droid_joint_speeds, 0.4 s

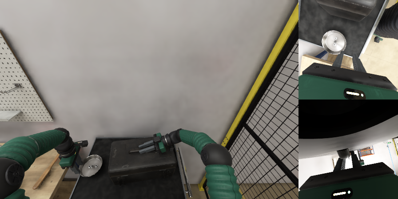R joints 9 63 15 71 59 74 49, 573 45 199, -12 93 -35, -99 -13 -1, 22. L joints 35 31 13 99 -8 52 -101, 471 386 189, 0 0 -100, -99 -12 0, 34. Torso joints 828. Base. Camera 125 0 874, 83 -1 -56, -1 -100 0

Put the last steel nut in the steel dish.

[-0.03, 0.05, -0.02, -0.10, -0.02, 0.05, 0.12, 1.00, 0.00, 0.01, 0.00, -0.01, 0.00, 0.00, 0.00, 0.69, 0.000, 0.000, 0.000, 0.000]
